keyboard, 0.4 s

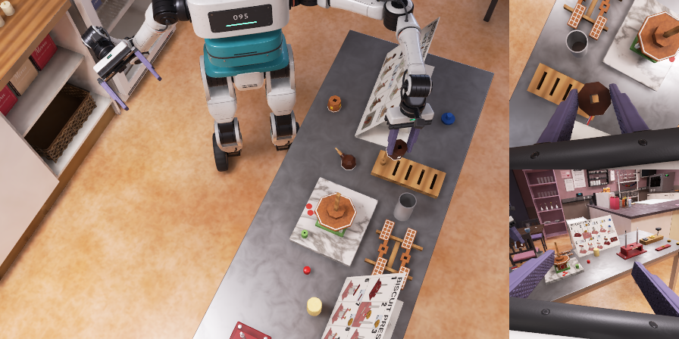R -452 1330 991, 64 16 -75, -76 26 -59, 128. L 350 1473 834, -6 97 -21, -98 -10 -16, 51. Base. Camera 1725, -6 88 47, 100 7 0

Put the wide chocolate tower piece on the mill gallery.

L> a93 r26 s40 k7 e20 l2 x1
